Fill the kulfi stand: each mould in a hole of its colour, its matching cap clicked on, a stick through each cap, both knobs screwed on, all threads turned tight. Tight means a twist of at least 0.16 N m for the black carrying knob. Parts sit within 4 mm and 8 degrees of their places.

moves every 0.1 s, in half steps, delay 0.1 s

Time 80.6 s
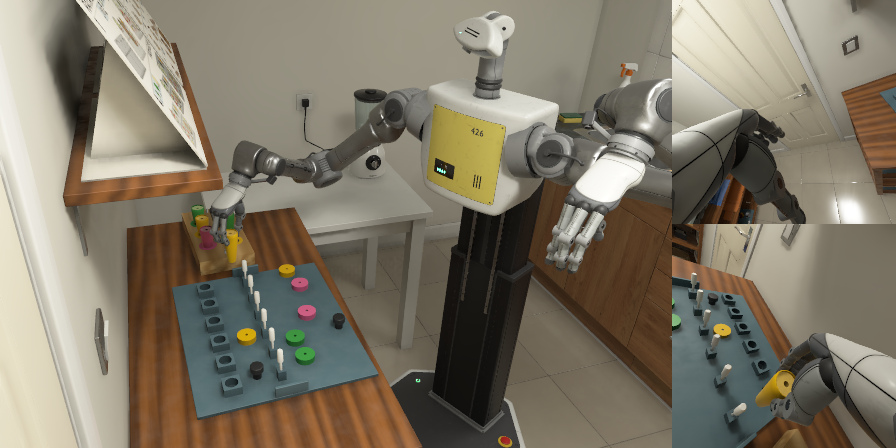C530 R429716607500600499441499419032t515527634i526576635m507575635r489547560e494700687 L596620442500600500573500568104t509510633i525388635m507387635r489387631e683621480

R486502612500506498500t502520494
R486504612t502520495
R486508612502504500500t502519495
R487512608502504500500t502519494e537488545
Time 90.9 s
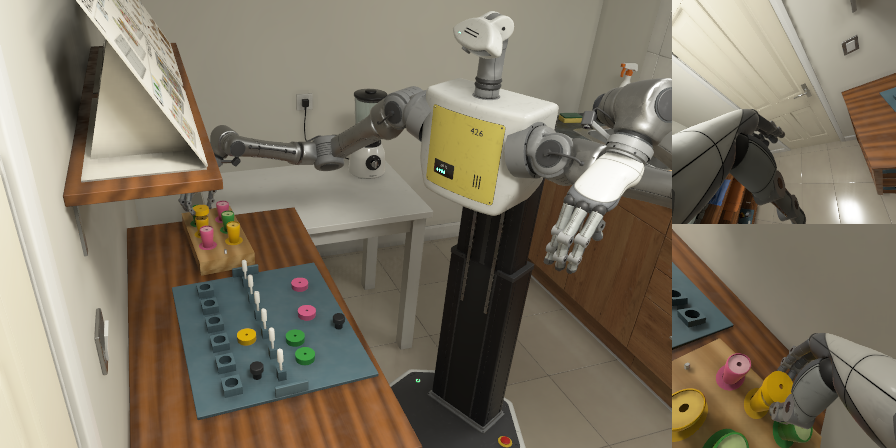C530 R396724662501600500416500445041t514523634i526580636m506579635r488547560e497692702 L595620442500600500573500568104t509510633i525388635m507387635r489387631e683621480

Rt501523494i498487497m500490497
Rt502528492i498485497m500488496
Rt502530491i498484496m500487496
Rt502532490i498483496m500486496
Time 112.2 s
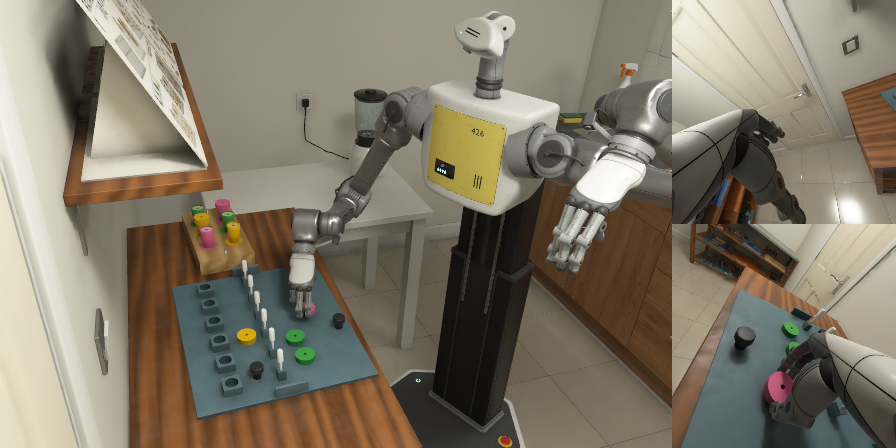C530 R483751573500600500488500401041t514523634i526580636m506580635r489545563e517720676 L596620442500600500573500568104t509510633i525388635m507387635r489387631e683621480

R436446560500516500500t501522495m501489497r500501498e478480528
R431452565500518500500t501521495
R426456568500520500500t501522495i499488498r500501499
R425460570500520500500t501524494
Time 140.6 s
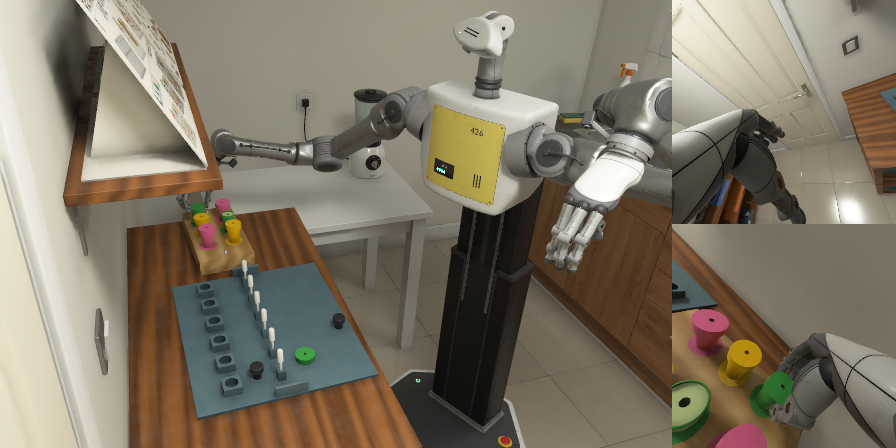C530 R389732680497600498416496446044t514520634i526581635m506580635r488546560e497693701 L595620442500600500573500568104t509510633i525388635m507387635r489387631e683621480

Rt500499500i500501500m500501500
R502502500t500498500i500502500m500502500
Rt499493500i500506500m500506500r500499502
R502498500t499492500i500509500m501509500r500499506
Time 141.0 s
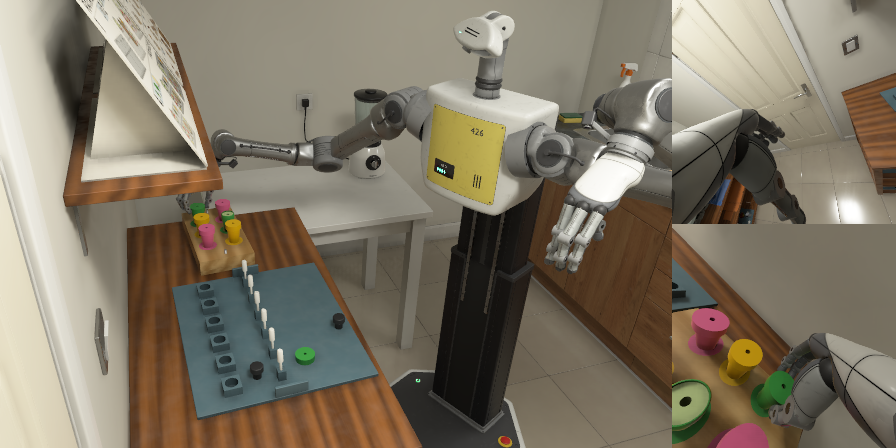C530 R389733680497600498416497446048t513519634i526583635m506582635r488546560e497693701 L596620442500600500573500568104t509510633i525388635m507387635r489387631e683621480

R502486500t499494500i500506500m501507500r500499507e497502495
R502472500t500498500i500502500m501502500r501499506
R511462486498498500500r501499505
R523454470500494500500r501499504
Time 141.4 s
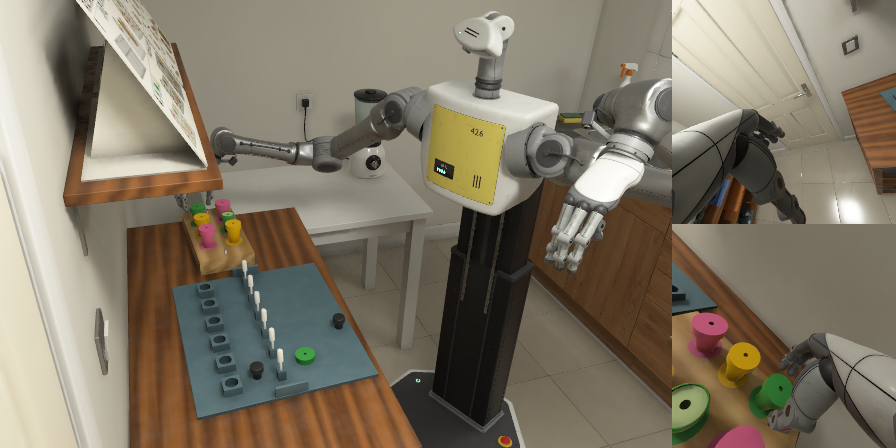C530 R389729679497600498416496445061t512512634i526590636m507590635r489544568e496693701 L595620442500600500573500568104t509510633i525388635m507387635r489387631e683621480

R538458447500490500500r500499503
R552466423500488500500
R559476410500486500500
R561484407500484500500
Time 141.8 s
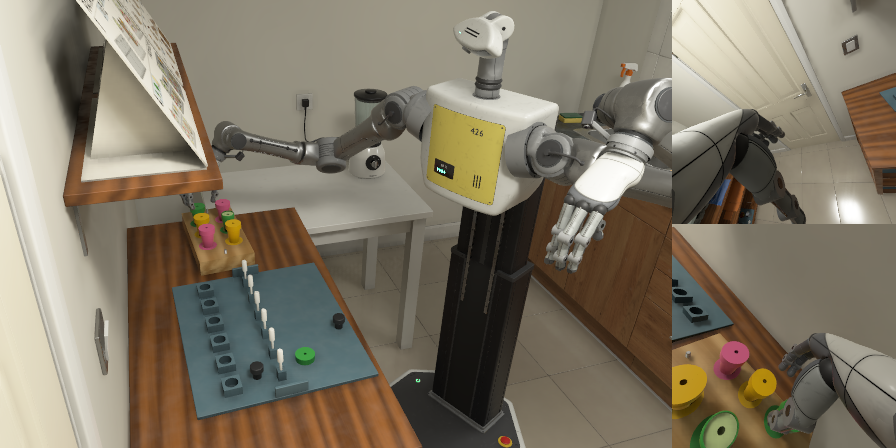C530 R398721666497600498421496439061t512512634i526590636m507589635r489543571e499694702 L596620443500600500573500568104t509510633i525388635m507387635r489387631e683621480

R561490407498484498500
R561492407498484498500
R561496407500484498500e506524475
R562498405500484498500e504526470
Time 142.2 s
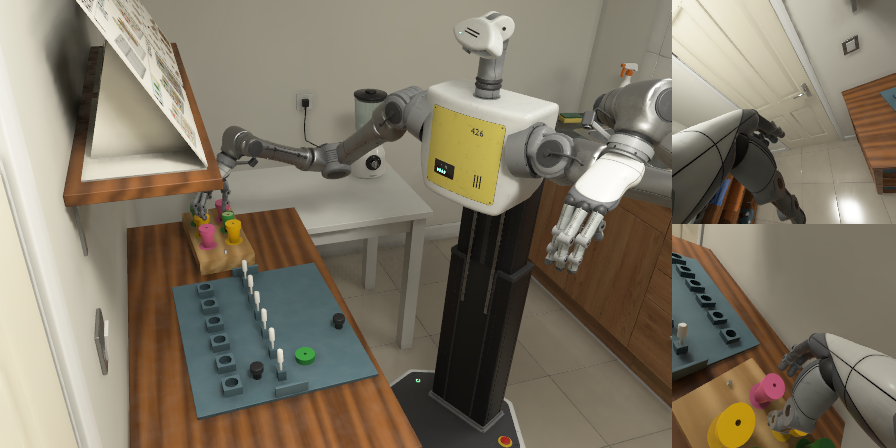C530 R412720643497600499429497430061t512512634i526590636m507589635r489543571e503700699 L596620442500600500573500568104t509510633i525388635m507387635r489387631e683621480

R562498405498484498500e503522470
R561500407498484500500e501520469
R561502407500484500500e499522465
R561504409500484498500
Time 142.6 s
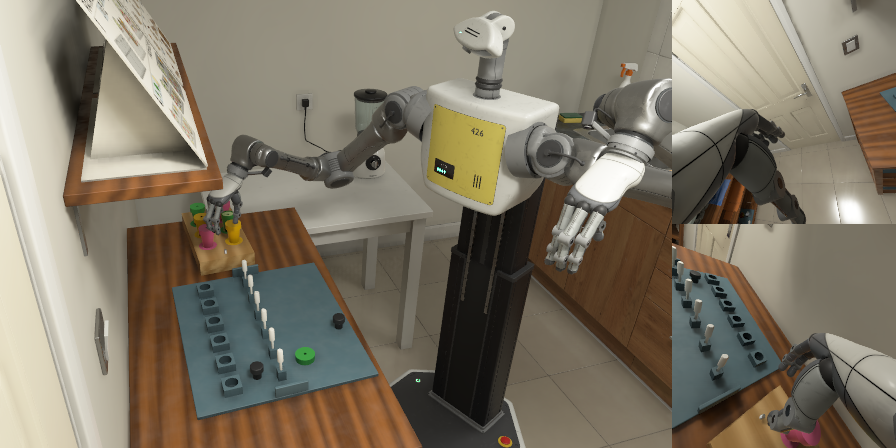C530 R424720625497600499436497423061t512512634i526590636m507589635r489543571e504704694 L596620442500600500573500568104t509510633i525388635m507387635r489387631e683621480

R561506409498484498500
R559506409498486500500
R561508409500486500500
R561508409500484498500
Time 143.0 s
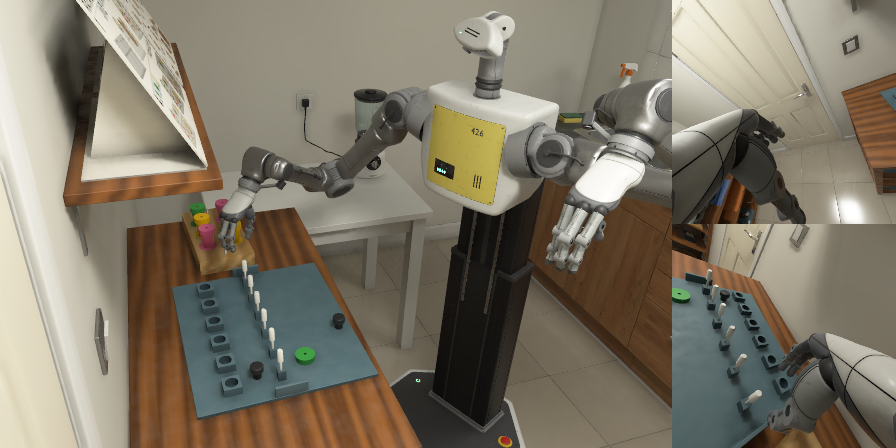C530 R438722602498600499446498416061t512512634i526590636m507589635r489543571e503709684 L596620442500600500573500568104t509510633i525388635m507387635r489387631e683621480

R561510409500484498500e496522442
R559510410498484500500
R560512411498484500500
R560514411500484500500
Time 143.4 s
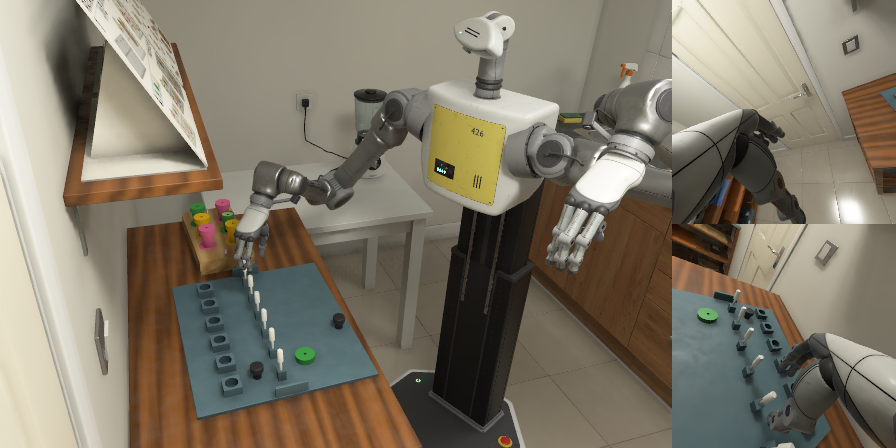C530 R451724582499600499457499410061t512512634i526590636m507589635r489543571e503713671 L596620442500600500573500568104t509510633i525388635m507387635r489387631e683621480

R560516413500486500500
R559516410498486498500
R559518410498484498500
R558522412500484500500e512514429
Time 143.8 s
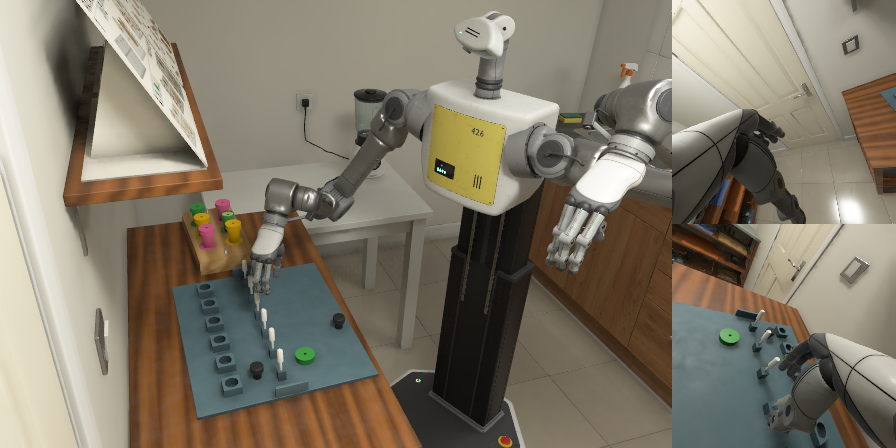C530 R462728564500600500465500406061t512512634i526590636m507589635r489543571e503716661 L596620442500600500573500568104t509510633i525388635m507387635r489387631e683621480

R558524414500486500500
R560526413498486500500
R558530414498486500500
R555538418498486500500
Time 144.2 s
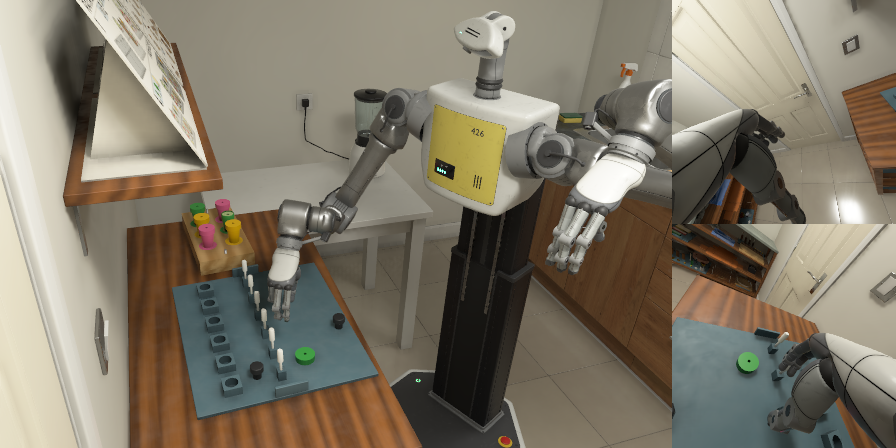C530 R476735542500600500477500403061t512512634i526590636m507589635r489543571e506718643 L596620442500600500573500568104t509510633i525388635m507387635r489387631e683621480

R548544429498488500500
R541550442498490500500
R527544463498492500500
R512534484
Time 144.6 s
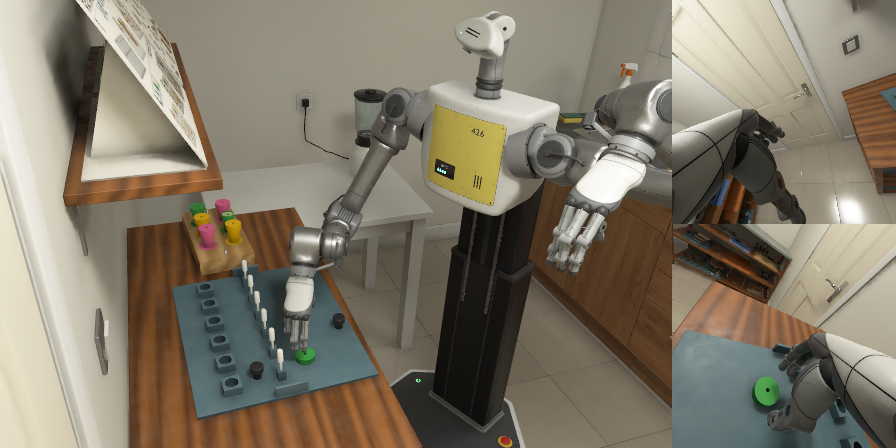C530 R485744529500600501485501401061t512512634i526589636m507589635r489543571e509719635 L596620442500600500573500568104t509510633i525388635m507387635r489387631e683621480

R502518498
R502506502
hold
hold
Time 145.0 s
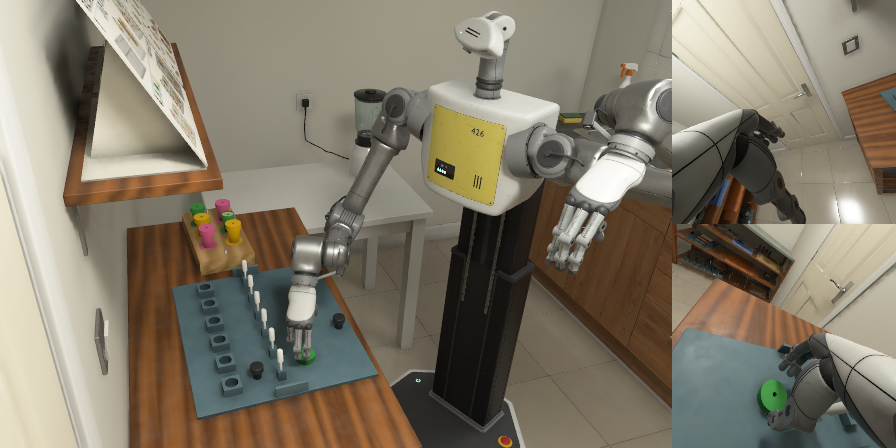C530 R486747528500600500486500401061t512512634i526589636m507589635r489543571e510720634 L596620442500600500573500568104t509510633i525388635m507387635r489387631e683621480

hold
hold
R499498504
R497498505
hold
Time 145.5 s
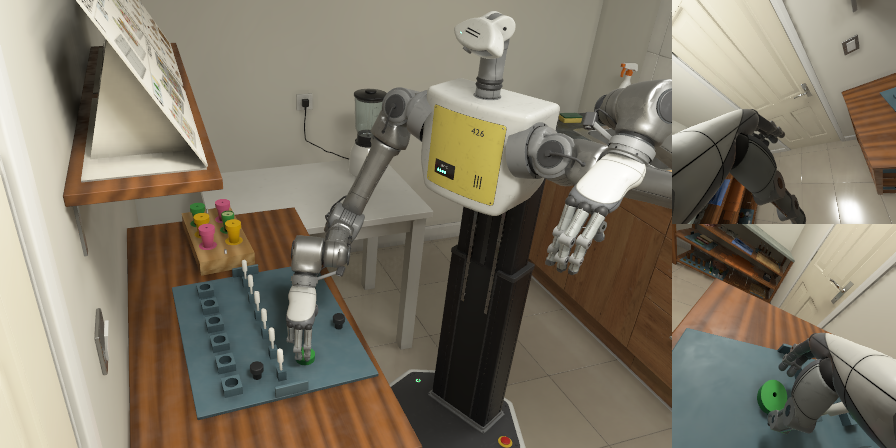C530 R486748528500600500485500401061t512512634i526589636m507589635r489543571e510720634 L596620442500600500573500568104t509510633i525388635m507387635r489387631e683621480

hold
hold
R499504504
R499512504
R499524504
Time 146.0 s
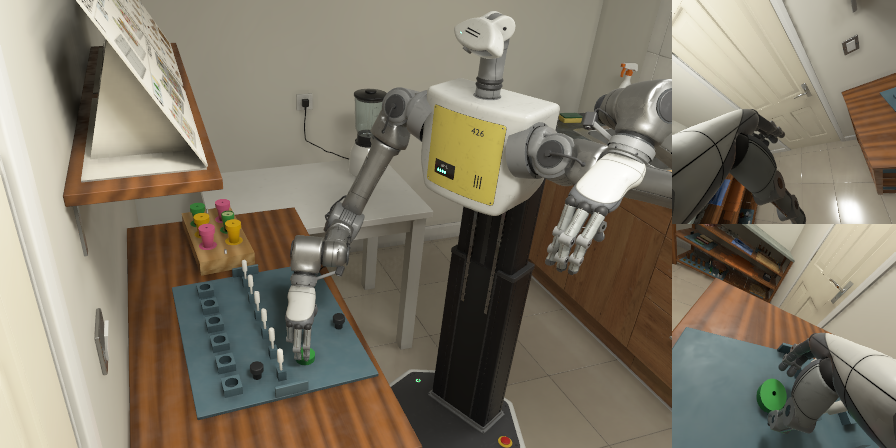C530 R485748528500600500485500401061t512512634i526589636m507589635r489543571e510720634 L596620442500600500573500568104t509510633i525388635m507387635r489387631e683621480

R500530502t500502500i499498500m500498500
R500524502t501505500i499495500m500495500
R500516502t501509500i500492500m500492500
Rt502511500i500490500m500490500
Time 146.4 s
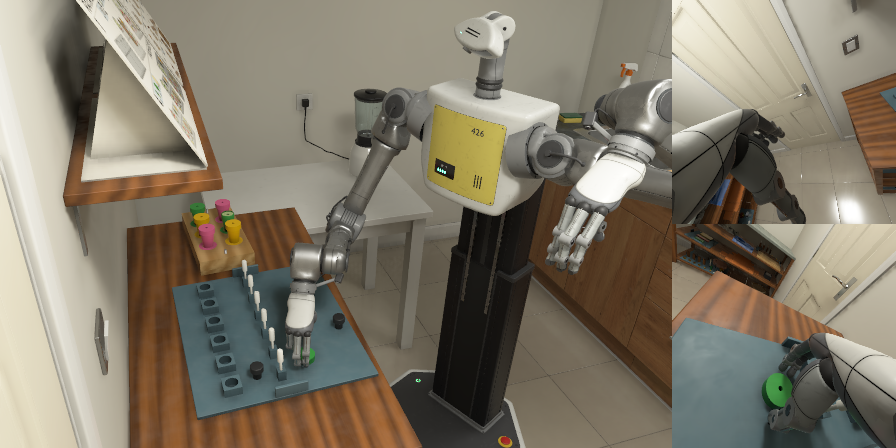C530 R485754528500600500485500401057t513514634i525587636m507587635r489543571e512720635 L596620442500600500573500568104t509510633i525388635m507387635r489387631e683621480

Rt500503500i500498500m500499500
Rt501515497i499493499m499493498r500500498
Rt503531491i498486496m499486495r500500497
Rt504540486i498480495m499480493r500500497
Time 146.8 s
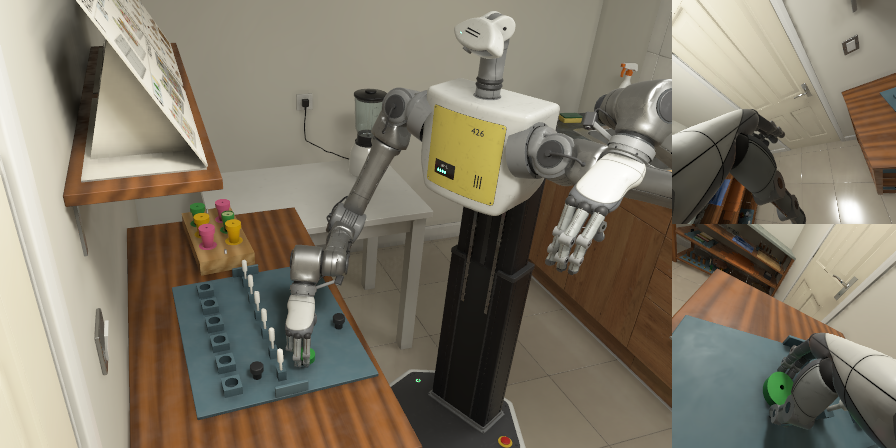C530 R485755528500600500485500401045t514521634i525581636m507582635r489543571e512721635 L596620442500600500573500568104t509510633i525388635m507387635r489387631e683621480

Rt503538487i498480495r500500497
Rt504539486i498477494m500479493r500500497
Rt503538486r500500497
R499486504t503537487i498479495m500481494r500500497
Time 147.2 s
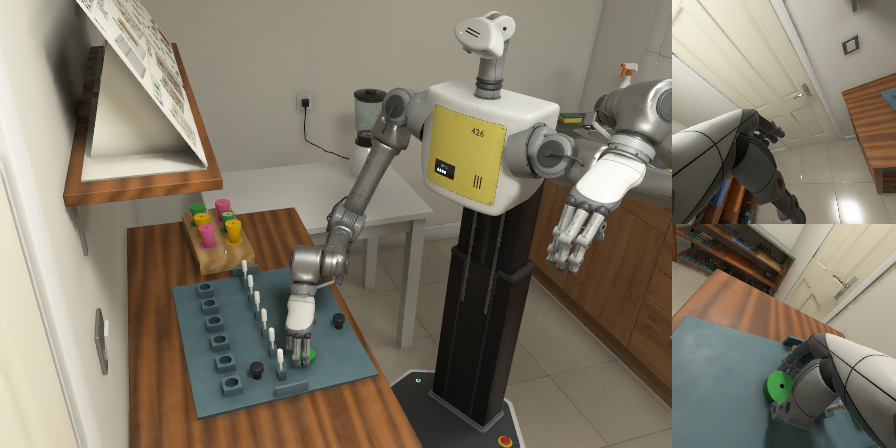C530 R485755528500600500485500401041t514523634i526581635m506580634r489543567e512721635 L596620442500600500573500568104t509510633i525388635m507387635r489387631e683621480

R496472509t503534489i498481496m500483495r500501497
R487458530500502500500t502532490i497482496m500484495r500501497
R476448552500506500500t502529492i497484497m499485496
R463446574500508500500t501527493i498485497m499486496r500501498
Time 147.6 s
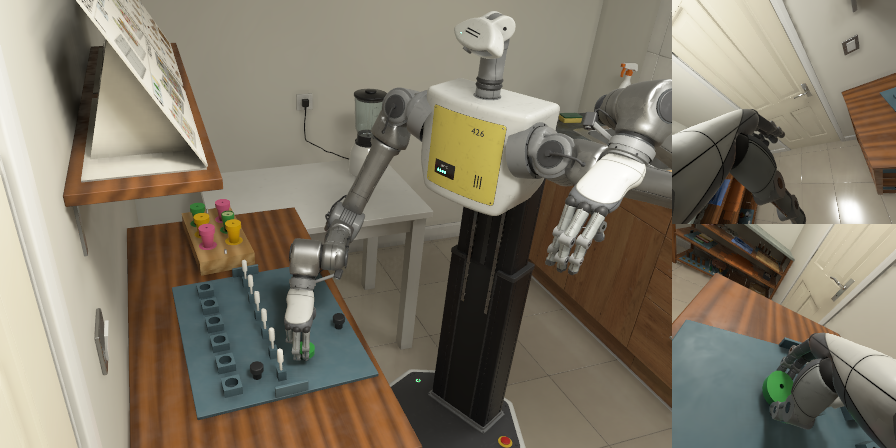C530 R483748532500600500484500401041t514523634i526580635m507580635r489544562e509720639 L596620442500600500573500568104t509510633i525388635m507387635r489387631e683621480

R458452587502508500500t501526493m500487496
R455460593502510500500t501525493i498486497r500501499
R452464596500510498500t501525494m500488497r500502499e488494565
R452468596500510498500t501525493
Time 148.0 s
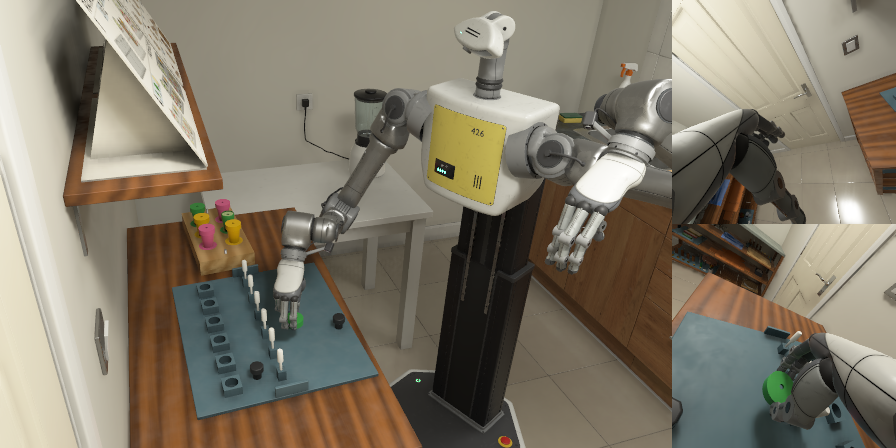C530 R475739548499600500478500402041t514522634i526580635m507580635r489545561e507719650 L596620442500600500573500568104t509510633i525388635m507387635r489387631e683621480

R452470596502510500500t501527493i498485497m499487496
R452472598502510500500t501528492m500486496
R451474600500510498500t501530491i498484496m500485495
R451476600500510498500t501530491
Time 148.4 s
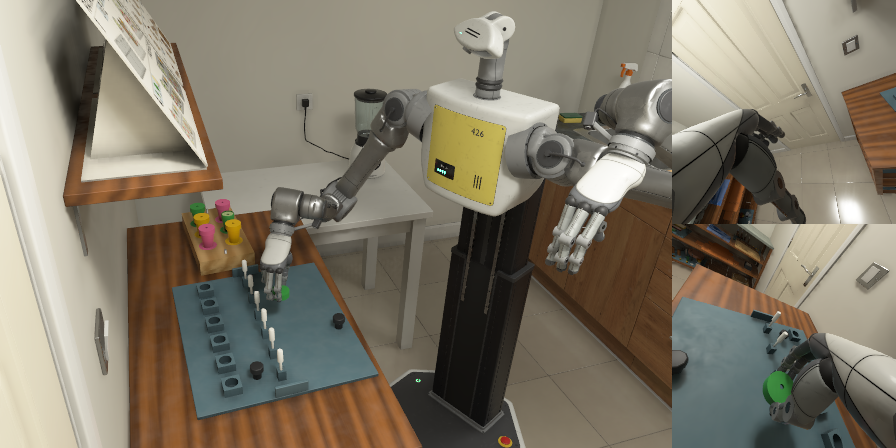C530 R464732571499600500470499404041t514522634i526580635m507580635r489547560e504715669 L596620442500600500573500568104t509510633i525388635m507387635r489387631e683621480

R452476598500510500500t501530491e500478566
R452478598502510500500t501530491e505478562
R454480598502510500500t501531491
R452482598500512500500t501530491
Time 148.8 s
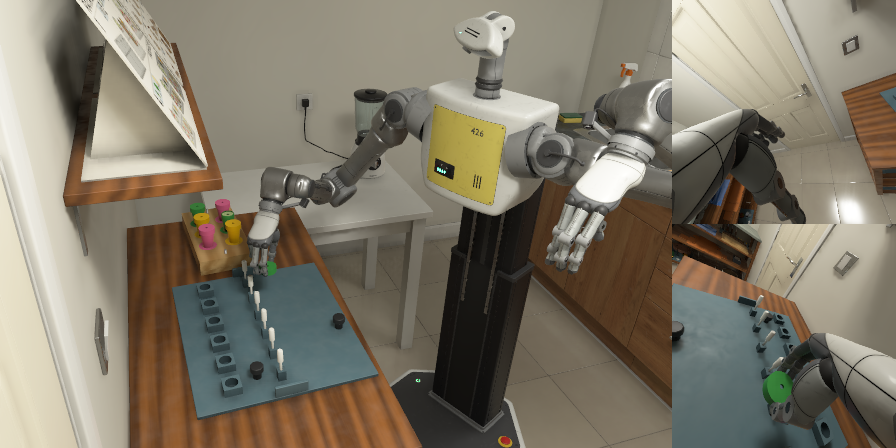C530 R454727592500600500463500407041t514522634i526580635m507579635r489547560e506710685 L596620442500600500573500568104t509510633i525388635m507387635r489387631e683621480

R452482598500512500500t501530492i498484497
R451484600502510498500t501530492
R453486600502510500500t501529492i498485497m500486496e507472551
R454486598500510500500t500529492e511476545
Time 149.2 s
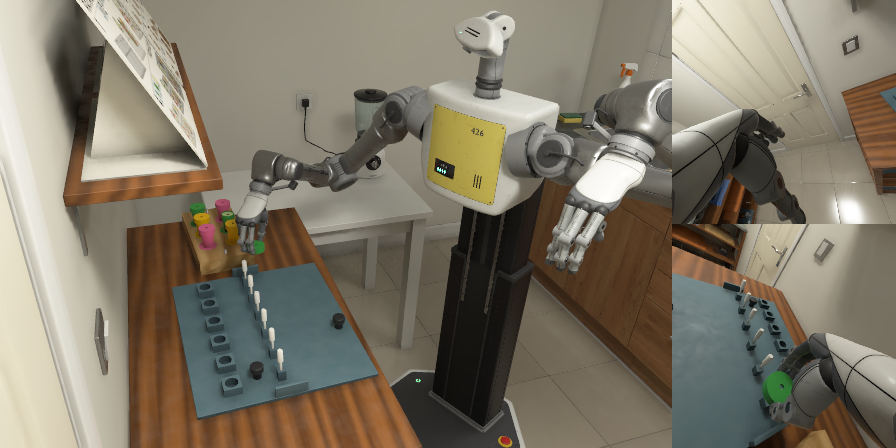C530 R445724610500600500457500410041t514522634i526580635m507579635r489547560e507705695 L596620442500600500573500568104t509510633i525388635m507387635r489387631e683621480

R452486598500510500500t500528492m500487496e509474543
R452488598502512500500t500527492i498486497e507472541
R453490600502512500500t500527493e506474536
R453492600500510500500t500527493
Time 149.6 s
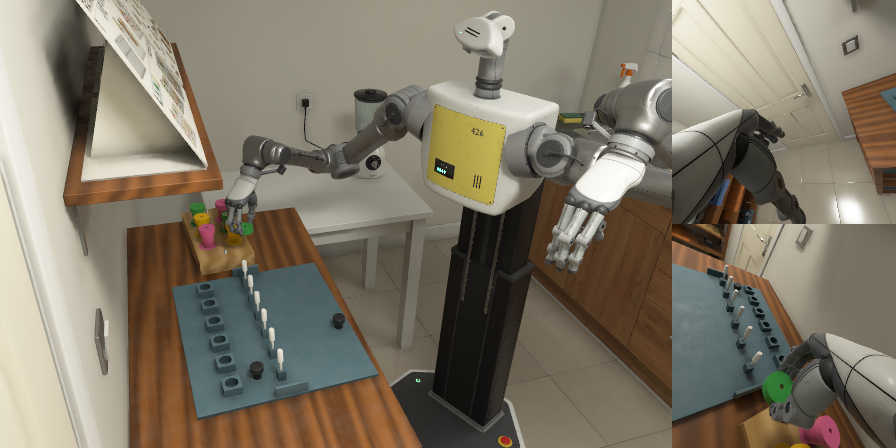C530 R434721631500600500450500413041t514522634i526580635m507579635r489547560e509699705 L596620442500600500573500568104t509510633i525388635m507387635r489387631e683621480

R452494598500510500500t500528492i499485497
R452496598502510500500t500528492
R454502598502510500500t500528492
R458508589502510500500t500528492
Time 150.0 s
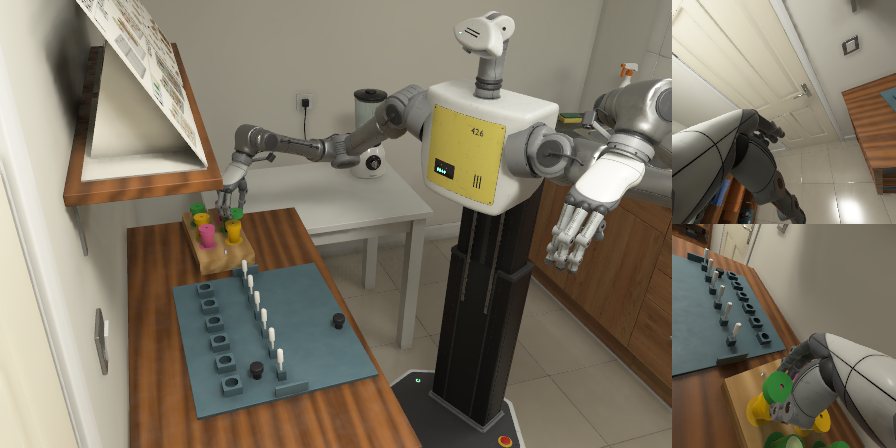C530 R424720653500600500444500417041t514522634i526580635m507579635r489547560e511694712 L596620442500600500573500568104t509510633i525388635m507387635r489387631e683621480

R465514576502510502500t500528492
R478518553t500527493
R490520528t500527493
R498512510502502500500t500527493
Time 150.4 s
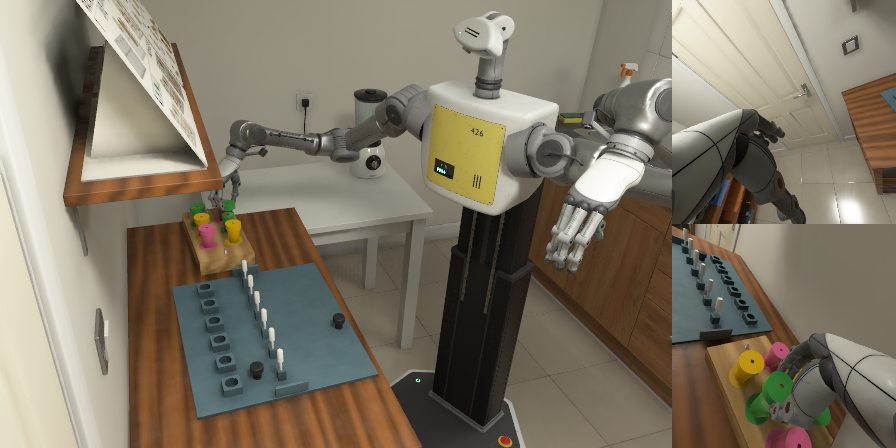C530 R416723669500600500439500421041t514522634i527580635m507579635r489547560e511691715 L596620442500600500573500568104t509510633i525388635m507387635r489387631e683621480

Rt500527493i497486497
R502498498t500527493
Rt500527493
Rt500528492
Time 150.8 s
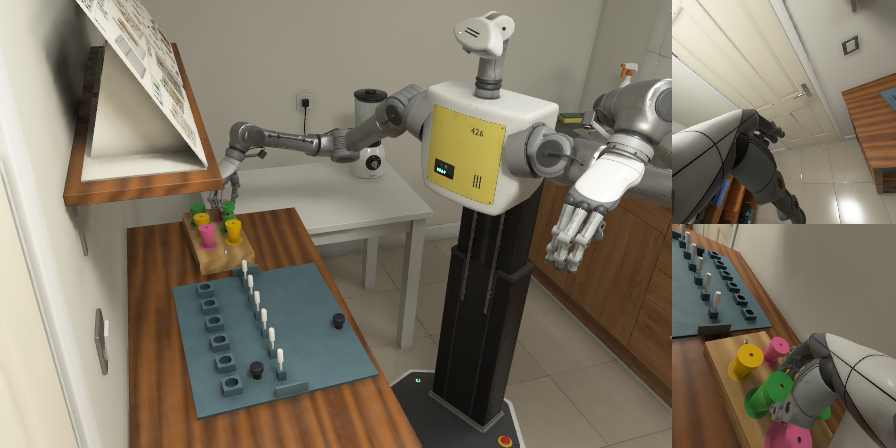C530 R415725670500600500438500422041t514522634i526580635m507579635r489547560e511691715 L596620442500600500573500568104t509510633i525388635m507387635r489387631e683621480

Rt500528492
R502498500t500528492i498485497
R504498499t500529492m500486496
Rt500529492
R502498500t500529492
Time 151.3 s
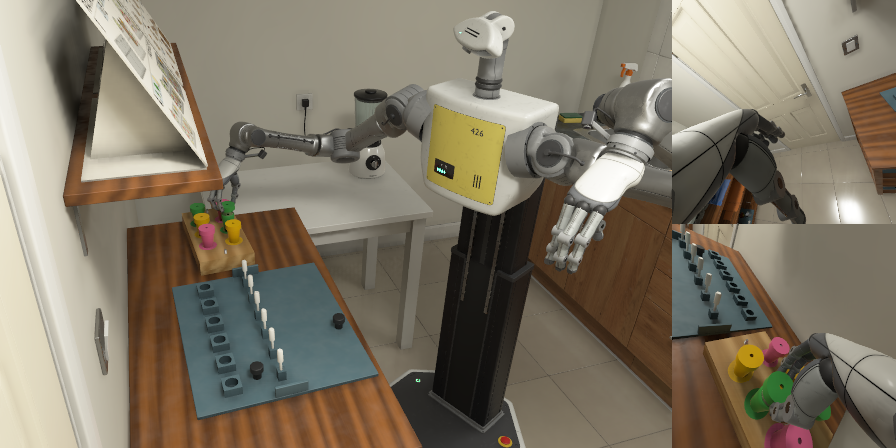C530 R416724670500600501438500422041t514522634i526580635m507579635r489547560e511691715 L596620442500600500573500568104t509510633i525388635m507387635r489387631e683621480

Rt499529492
Rt499529492
R502502502498500500500t499529492e500508492
R501510504t499529492
R501520504498500502500t499529492
R502526502t499528492
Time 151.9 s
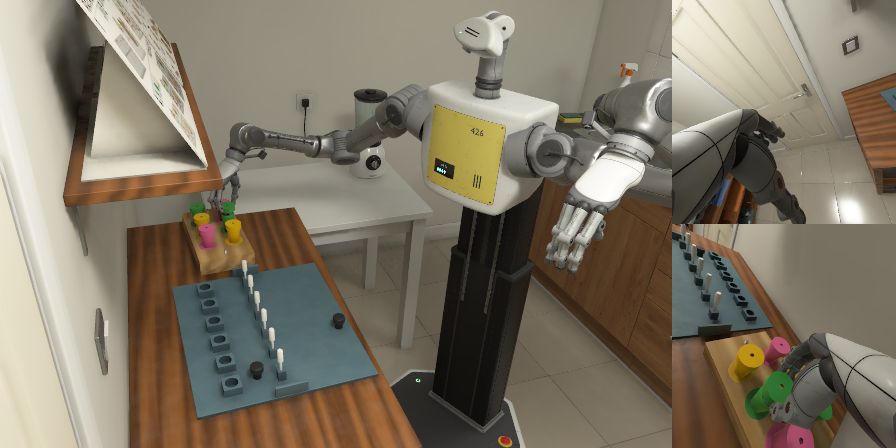C530 R416726670500600500438500422041t514522634i526580635m507579635r489547560e511692714 L596620442500600500573500568104t509510633i525388635m507387635r489387631e683621480

R502528502t499528492
R502530500t499528492
R502528500t499529492
R502526500t499529492
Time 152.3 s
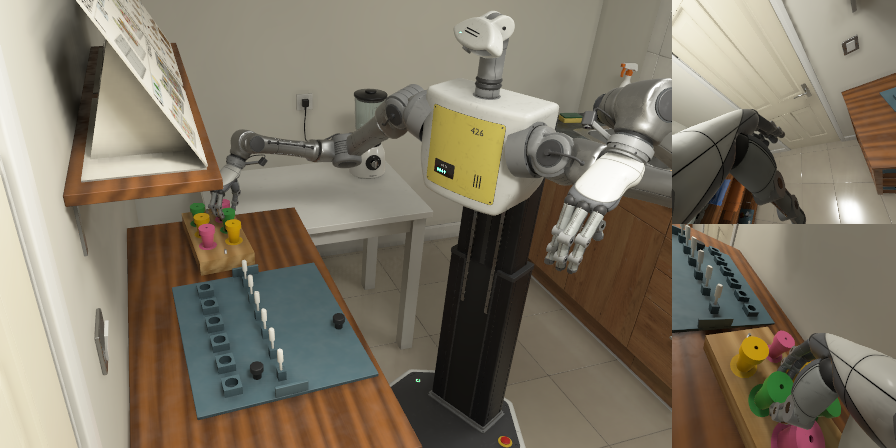C530 R415732670499600499438499422041t514522634i526580635m507579635r489547560e512695712 L596620442500600500573500568104t509510633i525388635m507387635r489387631e683621480

R502530500t499530492
Rt499530491
R502508502t499532491i498482496m500488497
R502488502t497517496i499487498m499495500r499501498
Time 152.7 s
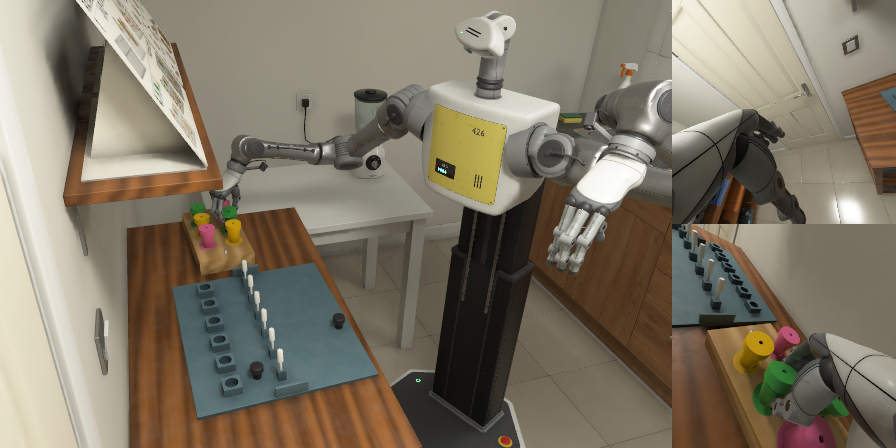C530 R415736670499600499438499422028t515530633i525578635m507570632r489547560e513696711 L596620442500600500573500568104t509510633i525388635m507387635r489387631e683621480

R504472501t495508499i500491499m500501502
R504456501t496500500i500495499m500506502
R502454500t497499500r500499501
R502464500t497500500i500497500m500504501r501498503
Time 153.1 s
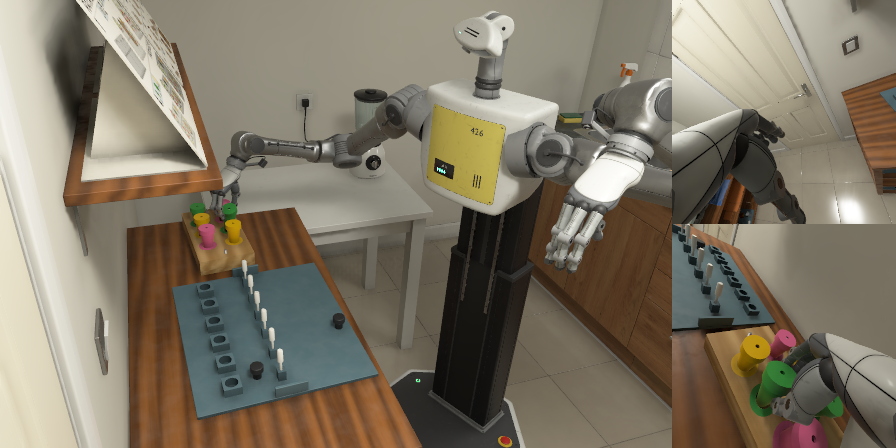C530 R415731670499600499438499422029t515528634i526577635m507570634r488547559e512694713 L596620442500600500573500568104t509510633i525388635m507387635r489387631e683621480

R502478500t498502499r501498505
Rt498503499i500497500m500499500r500498505
Rt499502500r500499504
Rt499502500r500499503
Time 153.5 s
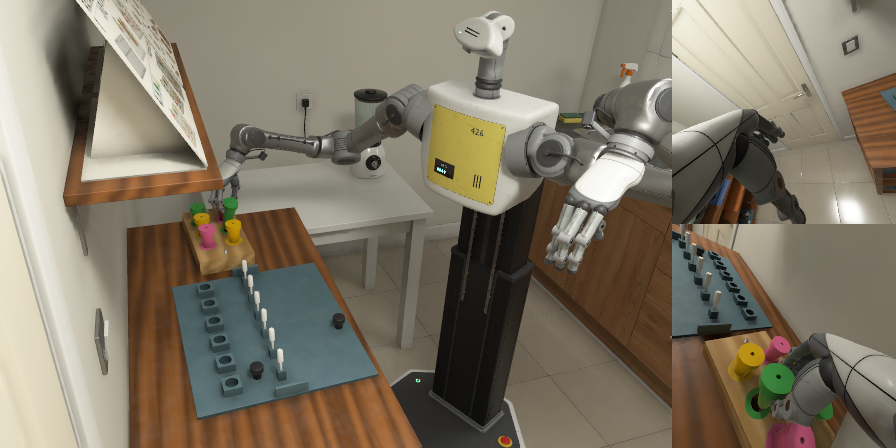C530 R415726670499600499438499422033t515526634i526576636m507574635r489545563e512692714 L596620442500600500573500568104t509510633i525388635m507387635r489387631e683621480

R502496502t499502500i499498500r500500503
Rt499502500
Rt499502500r500500502
R502498502t499502500m500501501r500499502
